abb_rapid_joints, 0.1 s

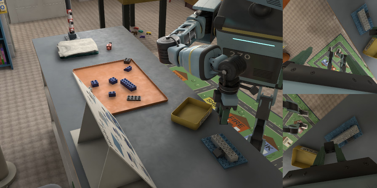R joints 119 11 -79 82 85 -100 -46, 539 -10 105, -1 0 -100, 89 45 -1, 30. L joints 151 48 -94 117 -66 97 -110, 428 204 235, 0 0 -100, 0 -100 0, 110. Torso joints 310. Base. Camera 1453 130 780, -74 -39 -55, -46 89 0
T_ROB_R: MoveAbsJ [119.3,11.0,-79.2,82.2,85.3,-99.6,-46.4], vmax, fine, tool0;
T_ROB_R: g_MoveTo 30.4;
T_ROB_L: MoveAbsJ [151.0,48.1,-93.6,117.0,-65.8,96.7,-110.2], vmax, fine, tool0;
T_ROB_L: g_MoveTo 110.0;
Set_torso [310.1];
Set_base [0.0,0.0,0.0];

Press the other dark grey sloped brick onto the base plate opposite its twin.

T_ROB_R: MoveAbsJ [120.3,1.2,-82.0,67.4,84.4,-96.0,-64.1], vmax, fine, tool0;
T_ROB_R: g_MoveTo 0.0;
Set_base [-0.1,0.0,0.0];
